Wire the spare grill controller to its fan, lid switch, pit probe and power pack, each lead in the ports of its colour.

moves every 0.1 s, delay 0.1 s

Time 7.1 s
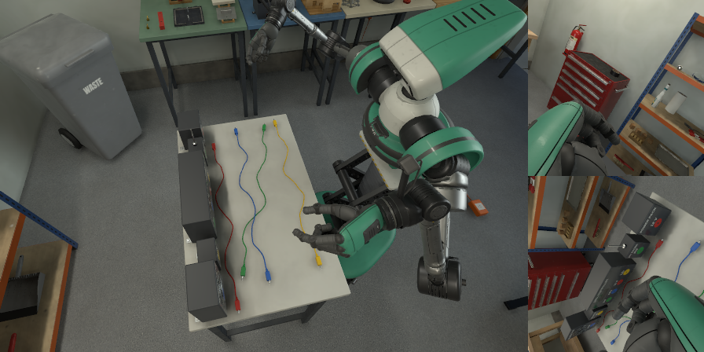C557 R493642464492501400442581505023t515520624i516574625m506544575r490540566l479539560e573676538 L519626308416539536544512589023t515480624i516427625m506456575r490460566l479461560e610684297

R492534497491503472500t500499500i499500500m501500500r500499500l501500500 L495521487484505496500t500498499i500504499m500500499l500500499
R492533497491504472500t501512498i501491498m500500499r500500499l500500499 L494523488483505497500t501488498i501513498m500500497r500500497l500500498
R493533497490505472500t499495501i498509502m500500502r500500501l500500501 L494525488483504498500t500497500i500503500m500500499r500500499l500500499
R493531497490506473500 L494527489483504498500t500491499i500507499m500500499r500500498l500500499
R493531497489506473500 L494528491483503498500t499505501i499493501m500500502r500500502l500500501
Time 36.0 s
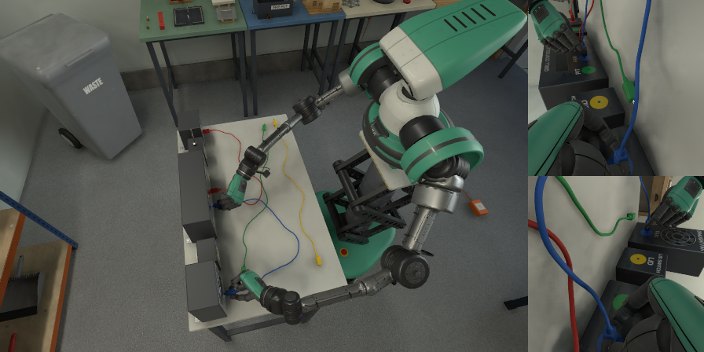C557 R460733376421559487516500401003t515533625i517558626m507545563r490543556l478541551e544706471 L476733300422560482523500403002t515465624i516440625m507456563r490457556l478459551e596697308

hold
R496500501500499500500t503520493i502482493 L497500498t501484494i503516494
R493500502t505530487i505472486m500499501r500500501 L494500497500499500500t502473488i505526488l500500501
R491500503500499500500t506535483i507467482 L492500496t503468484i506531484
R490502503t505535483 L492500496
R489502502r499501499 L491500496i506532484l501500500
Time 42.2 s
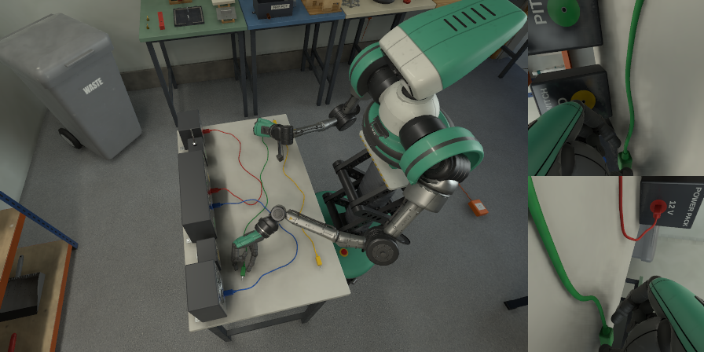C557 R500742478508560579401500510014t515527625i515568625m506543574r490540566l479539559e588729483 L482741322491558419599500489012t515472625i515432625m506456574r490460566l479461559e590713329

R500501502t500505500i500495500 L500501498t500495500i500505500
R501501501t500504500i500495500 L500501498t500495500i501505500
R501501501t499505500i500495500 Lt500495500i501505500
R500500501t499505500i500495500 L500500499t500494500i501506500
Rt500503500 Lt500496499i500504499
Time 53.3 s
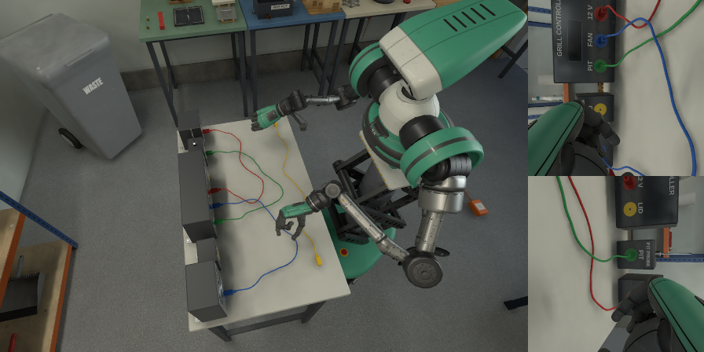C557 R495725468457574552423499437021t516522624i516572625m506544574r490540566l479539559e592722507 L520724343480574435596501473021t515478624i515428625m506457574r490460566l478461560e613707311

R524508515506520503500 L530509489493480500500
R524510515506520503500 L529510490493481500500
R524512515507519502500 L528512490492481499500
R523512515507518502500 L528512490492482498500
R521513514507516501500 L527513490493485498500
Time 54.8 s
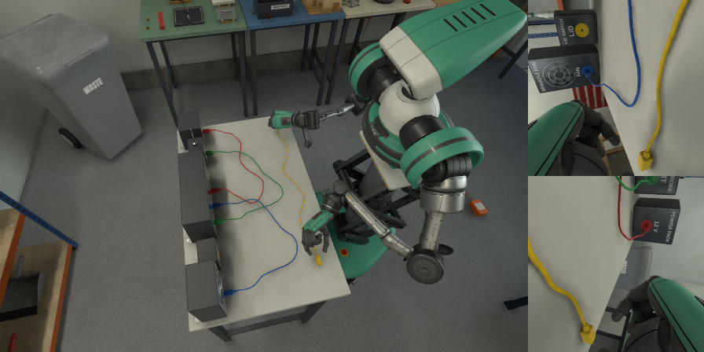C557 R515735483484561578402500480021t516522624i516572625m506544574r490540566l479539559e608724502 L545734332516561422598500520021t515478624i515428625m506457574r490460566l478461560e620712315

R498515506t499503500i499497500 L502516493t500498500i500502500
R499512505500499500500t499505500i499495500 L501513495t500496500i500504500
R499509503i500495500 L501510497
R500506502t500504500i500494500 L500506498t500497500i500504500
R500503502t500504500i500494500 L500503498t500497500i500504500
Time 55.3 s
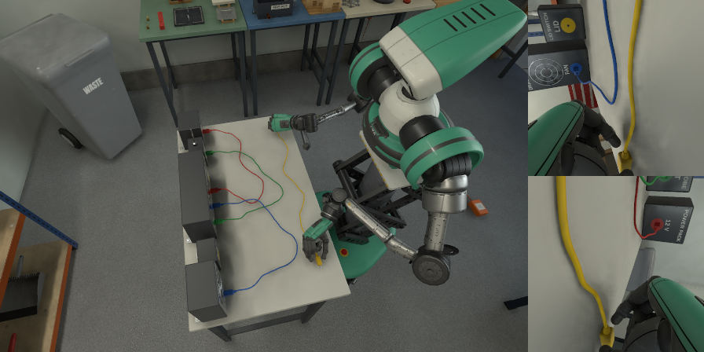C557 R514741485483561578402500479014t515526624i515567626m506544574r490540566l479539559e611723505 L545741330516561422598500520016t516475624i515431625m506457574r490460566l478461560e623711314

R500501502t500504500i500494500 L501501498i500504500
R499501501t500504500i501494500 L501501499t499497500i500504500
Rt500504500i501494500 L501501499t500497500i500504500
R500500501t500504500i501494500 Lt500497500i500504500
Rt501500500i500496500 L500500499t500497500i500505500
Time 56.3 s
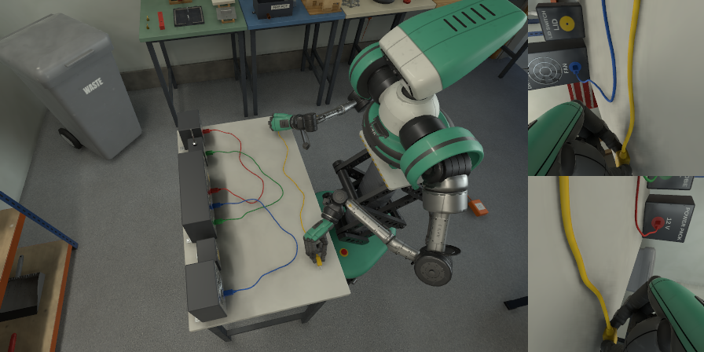C557 R514741486483561578402500479004t515532624i516557625m506544572r490540563l479539558e611722505 L546741329516561422598500520004t515469625i516441626m506457574r490460566l478461560e624710313

R503487501m500500497r500500497l501500498 L503487501t501486495i502513495m500500497r500500497
R504484501t501506499m500500497r500500497l500500498 L503483501t501486495i502513495m500500497r500500497l501500497
R505481501 L504481501t501484495i502515494m500500497r500500497
R505481501m500500497r500501498l500501498 L505482501m500500497r500500497l501500498
R503488501 L503488501m500500497r500500497l501500498
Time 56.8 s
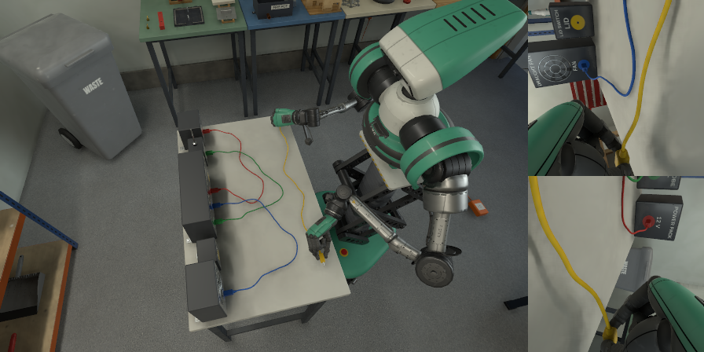C557 R516734487483561578402500478004t515532624i516558625m507544568r490540560l479539554e611722506 L547733329516561422598500520003t515467624i516443626m506456570r490460562l479461556e624709312

Lt502485496m500500497r500500497l500500498
Rr499501499l500501499 L500499500
R500500500 Lm500500497r500499497l500500498
hold
R495496495498497499500 L495496500501504500500m500500497l500499498
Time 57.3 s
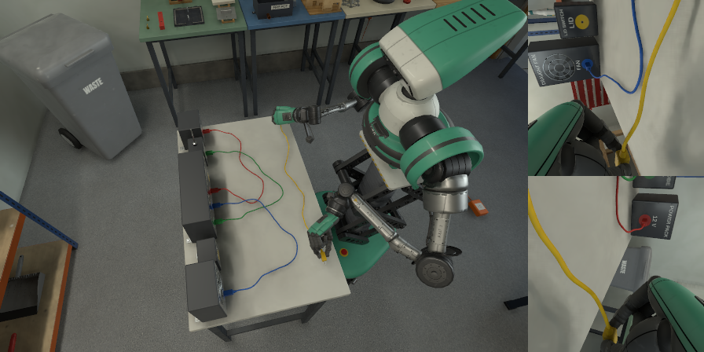C557 R516732487483561578402500478004t515532624i516558625m507544566r490541558l478541553e611722506 L548731329516561422598500520003t515467624i516443626m507456566r490459558l479461553e624709311

R485490486496492499500 L485490501504511501500
R477485477494486498500 L476486500507516501500m500499498r499499499l500499499
R474485471493483497500 L472486500508518500500e500480483
R477487470493481497500t501507498i501493498r500501500 L472488500508518500500
R482490470493481497500t501509498i501492498m500501499r500501499e479499503 L475490501508519500500i503514495r500498499l500499499
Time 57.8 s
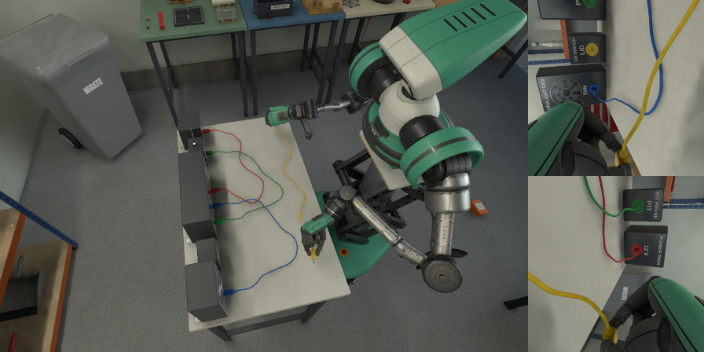C557 R507727477471568568408501460004t515532624i516558625m507544566r490541558l478541553e603724504 L538726330499567426600499498003t515467624i516443626m507455563r490458556l478459552e624704307

R487493470494481497500t501510497i501491497m500501498l500500499 L476492502507519499500
R489495470495480496500t501511496i502489496r500501498 L476494502506519499500
R487498469495480496500t501512496i502487496m500500498l500501499 L473495501506519499500
R483499468496480497500t501514495i502487495 L471497501505520499500
R479500466497480498500 L470498501504520499500
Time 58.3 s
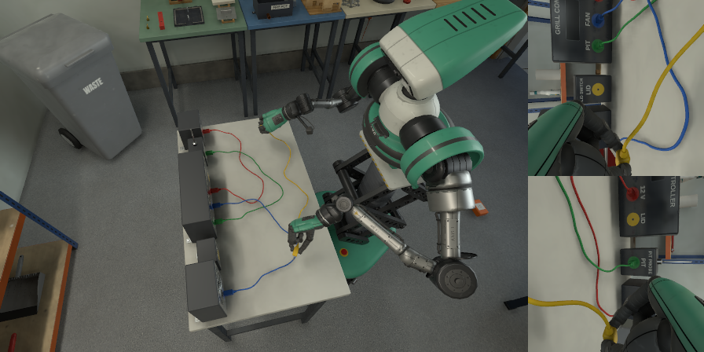C557 R499724461456575549427501432004t515533624i516557625m507545563r490543556l478542551e593723505 L524723331478575438594499466003t515467624i517442626m507455563r490457556l478458551e624694301

R478501466498479499500t502514496 L470500501502520499500
R477501466499479499500 L470500501501520500500
R478502466500479500500 L469501501500520500500
R478502466501479502500 L469502501500520501500
R478502466501479503500 L470503500499520502500
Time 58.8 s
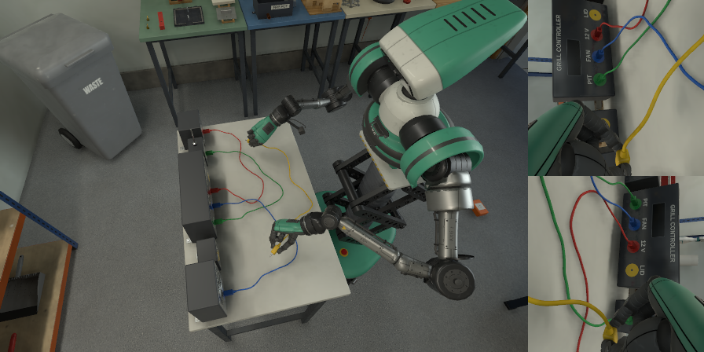C557 R487725443443577529455501411004t515533624i516557625m507545563r490543556l478542551e579721503 L508723332459576450577499436003t515467624i517442626m507455563r490457556l478458551e620691299

R478502466501480504500 L471503500498520503500
R478502467501480505500 L471503501497520504500t503485495
R478503468501480506500 L471504501497520505500
R477504469500480507500 L472505500497520505500
R477506470500480507500e480493490 L473505499497519506500
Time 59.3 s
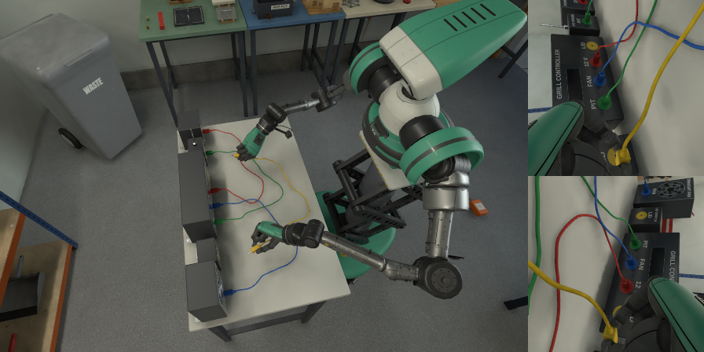C557 R475725425430571509488501401004t515533624i516558625m507545563r490543556l478542551e567717500 L493725333440571464551500414003t516467624i517442626m507455563r490457556l478458551e612691300

R476507471500480508500 L473506498497519507500
R475509474499482507500 L473508498498518507500
R475512478499486506500 L473509497498516506500
R477513484499491504500 L477511498499512505500
R481513490 L481511498
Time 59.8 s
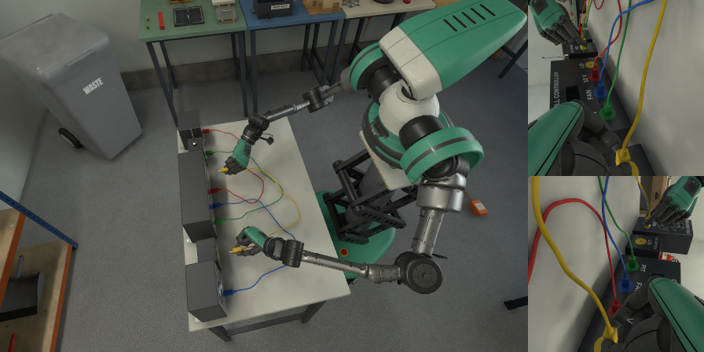C557 R463729411423562487516500401003t515533624i516558625m507545563r490543556l478542551e557713494 L478728333424563482524500403003t516467624i517442626m507455563r490457556l478458551e602693303

R487509495 L488509498
R494505499t501509497i501491497 L494503499
Rt501505499i501495499
R501500500m500500501r500500501
Rl501499501
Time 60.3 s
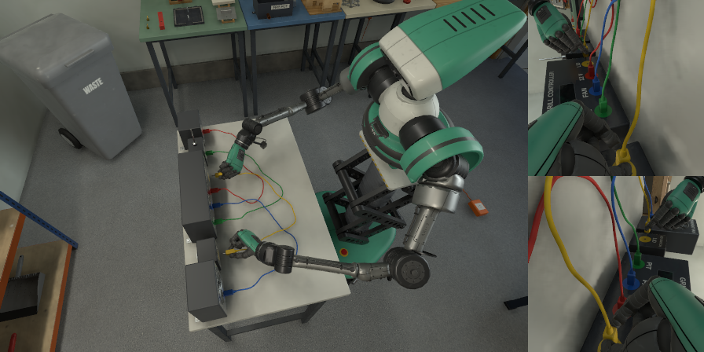C557 R458732409423562485518500402004t515532624i516558626m507545563r490543556l478542551e553712490 L474731333423561484521500402003t516467624i517442626m507455563r490457556l478458551e597696307

Ri501494498m500500502
R500500500 L500500500
R499501500501499499500 L499502500
R497501500501498499500 L497503500499499501500
R495501500500497499500 L496503500
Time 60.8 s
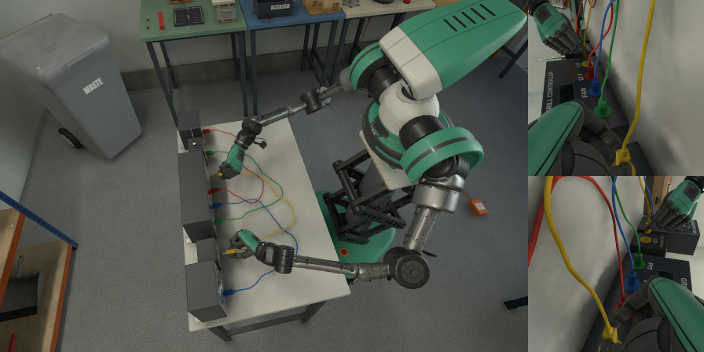C557 R458733409423562485519500402005t515532624i516558626m507545565r490543557l478541552e553712490 L473732333423561484521500402003t516467624i517442626m507455563r490457556l478458551e597696307

R495501499500497499500 L496502500500499501500
R496501499 L496501499500499501500
R496500499 L496500499
R496500500 L496499499
R496499500 L496499499
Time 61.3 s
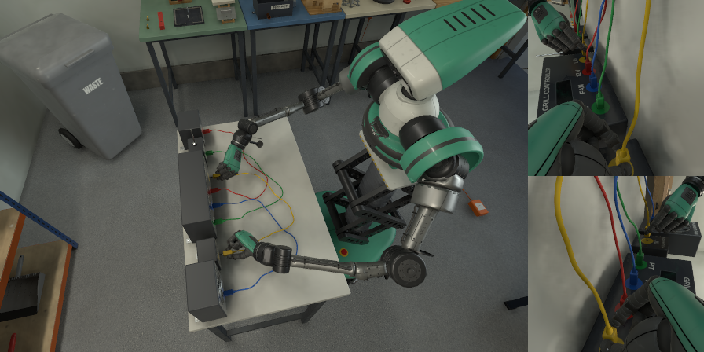C557 R455733409424563483522500402005t515532624i516558626m507545565r490543557l478541552e551710489 L471732332422560482522500403003t516467624i517442626m507455563r490457556l478458551e595697309

R496499499 L496500499t504485495i501514495
R496499499 L496500499
R497499499
hold
Rt500508498i501493498
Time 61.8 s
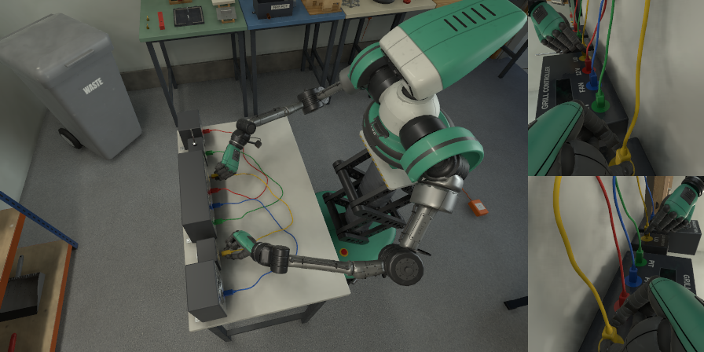C557 R454733409424563483522500402005t516532624i516558625m507545565r490543557l478541552e550710488 L470732332422560482522500402003t518466624i516442626m507455563r490457556l478458551e594697310

Rt500510497i501492497m500500499 Lt501485495
Rt500511497i501490497r500500499l500501499
R497500500t501518493i503482493r500499500 L498500497500501500500t501477491i504523490m500500501r500500501l501500501
R495500501t502529487i505472486l501500500 L496500495500503500500t502467484i506533483
R493500502t503533485i506468483r500501500 L494499494500504500500i507533482
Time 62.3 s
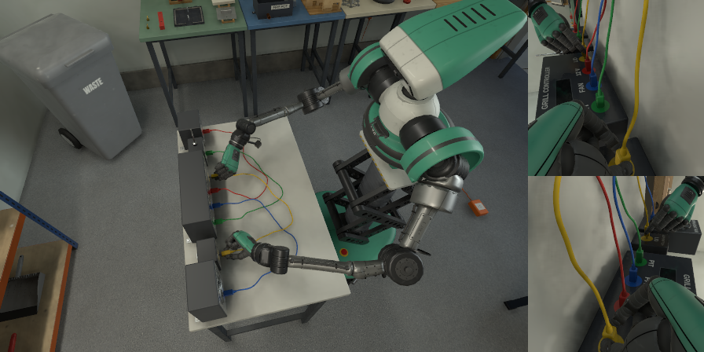C557 R454733409424563483522500402003t516534624i517558626m507545564r490542557l478542551e550709488 L470733332422560483521500402002t518466624i516442626m507455563r490457556l478458551e593697310

R492501502i506467482m500500499l500500499 L492499494t503467484i507534482
R491501500r500501499l500500499 L492500495m500500499r500500499l500500499
R490500500500500500500 L491500495
R489500500 L489500495
R488501500 L488500495
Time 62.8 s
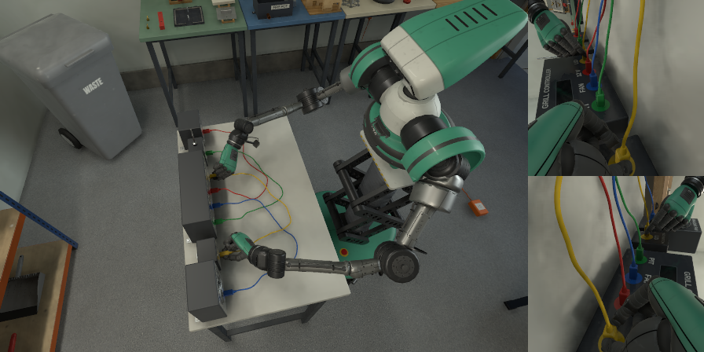C557 R452733409425563482523500403002t516534624i516558625m507545563r490543556l478541551e548708486 L468732331421560486517500401001t518465624i516442626m507455563r490457556l478458551e591697312

R487501499 L488501495
R487501499 L488501494t501468485i507535481
R486501500 L487501494
hold
R487501500
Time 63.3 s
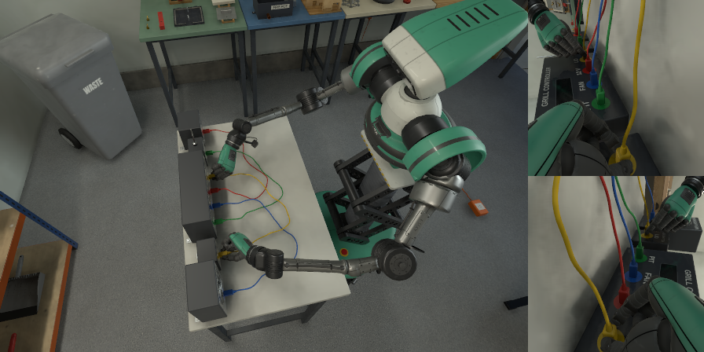C557 R451733408425564482523500403002t517535624i516558625m507545563r490543556l478541551e547707485 L467732331422561486517500401001t519465624i516442626m507455563r490457556l478458551e588697313

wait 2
R496501500 L495501497
R503500500t502524490i505474488 L502500500t500475489i505528487
R502500500t501509497i502491497 L502500501t500491497i501510497e509498493
Rt501500500i500501500 Lt501500500i500499500e503497496
Rt501499500i500501500 Lt501501500
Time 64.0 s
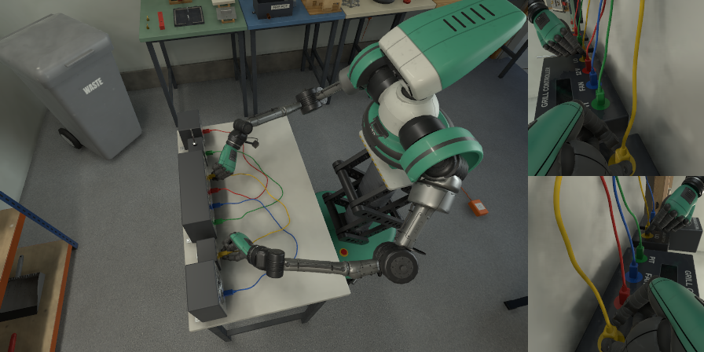C557 R451733408425563483522500403003t516534624i516558625m507545563r490543556l478541551e548709486 L467732331422560486518500402002t518466624i516442626m507455563r490457556l478458551e591697311

R501498500t501499500i500501500 L500498500t501501500i500498500
R508491502t501498500i500502500 L507491501t501501500i500498500
R517482504t500495500i499506500m500500502r500499501l500499501 L517482503t500504499i500494499m500500502r500501501l500501501
R527473506t499489500i499511499m500501504r500500503l501497503 L527473506t498511499i500489499r500501502
R533469507t499492500m500500505r500498506l500498505 L533468508t497510500m500501507r500502506l501502505
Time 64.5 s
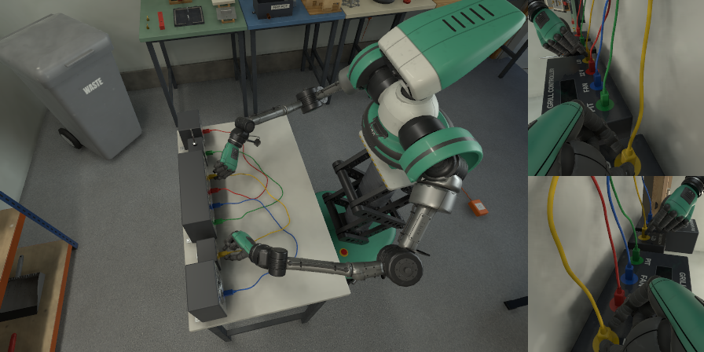C557 R454730409424563483522500403009t517530624i516562626m507545564r490543556l478541551e549709489 L470729332421560485518500402007t519469624i516438626m507455563r490457556l478459551e594695308

R537467508t499495500i500506500m499499507r500499503 L538467509t497506501i499494500m500500506r500501504l501501504
R539468509m499498507r500497504l500500502 L539467509m499500506
R538469509r500498503l500501503 L538468508m499501505r500502503l501501503
R536471508m500500502r500499503e511500516 L535471508r500502504
R531474507m500500501r500500502l500500503 L531474507m500500502
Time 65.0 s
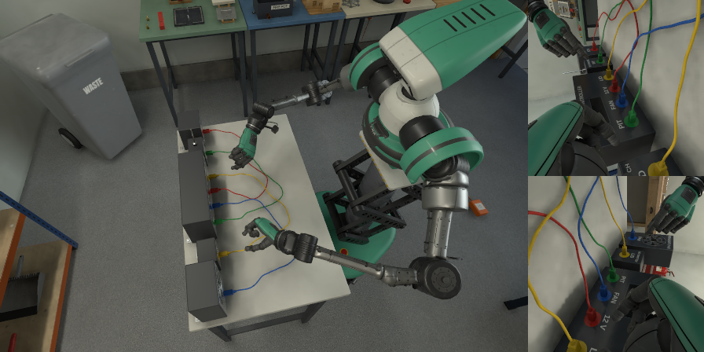C557 R473714413424563483523500403021t515522624i516572626m506543573r490539563l478539556e555709501 L489713336421560485518500402021t516478625i515428625m506456572r490459561l479461556e610686298

R526479506 L526479506r500500502l500500502
R516487504r500501501 L516487503r500499501
Rr500501501l501500501 Lm500500501r500499501
hold
hold
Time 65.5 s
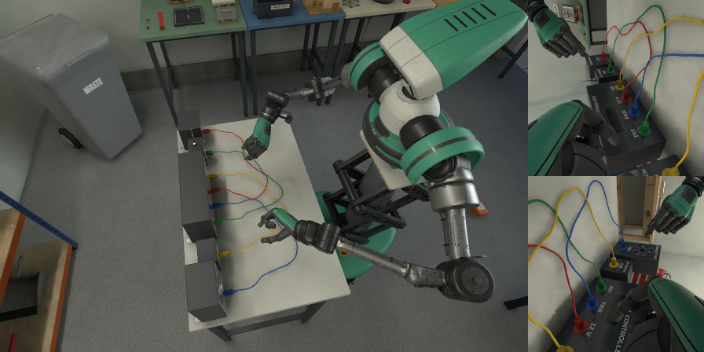C557 R484705415424563483523500403021t515522624i516572626m506543574r490540565l478539559e558709505 L500704338421560485518500402021t516478625i515428625m506457574r490460565l479461559e619677294

hold
hold
hold
hold
hold
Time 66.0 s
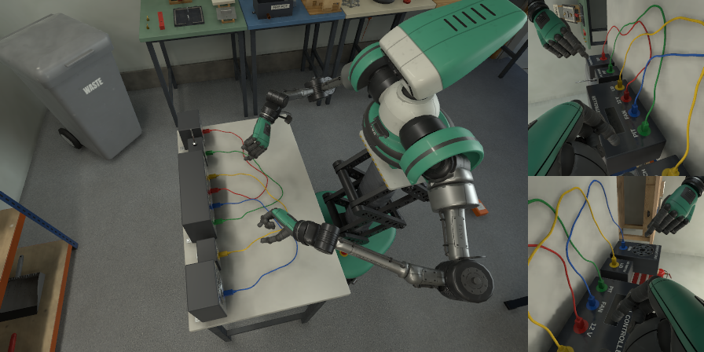C557 R483705415424563483523500403021t515522624i516572626m506543574r490540566l479539560e558709505 L499704338421560485518500402021t516478625i515428625m506457574r490460566l479461559e619677294

hold
hold
hold
hold
hold
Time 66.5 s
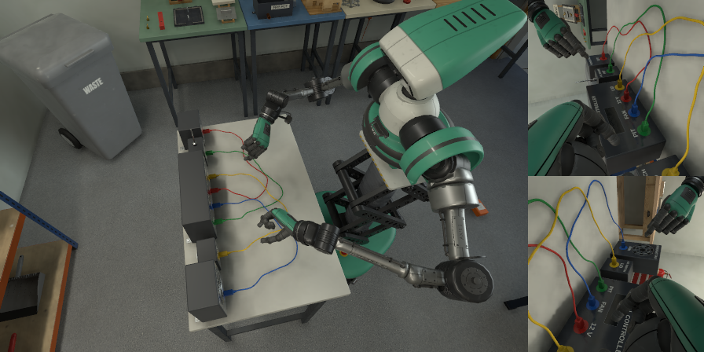C557 R483705415424563483523500403021t515522624i516572626m506543574r490540566l479539560e558709505 L499705338421560485518500402021t516478625i515428625m506457574r490460566l479461559e618677294

hold
hold
hold
hold
hold
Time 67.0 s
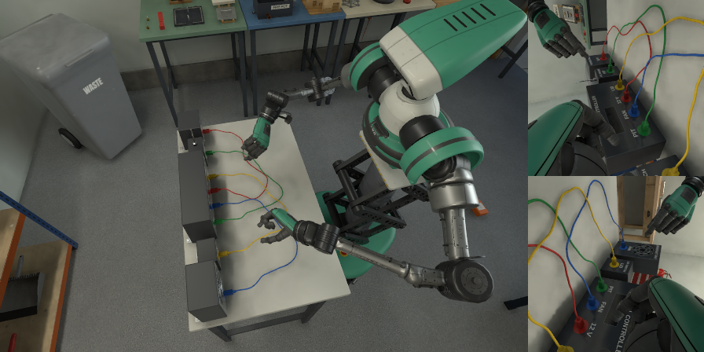C557 R483705415424563483523500403021t515522624i516572626m506543574r490540566l479539560e558709505 L499705338421560485518500402021t516478625i515428625m506457574r490460566l479461559e618677294

done
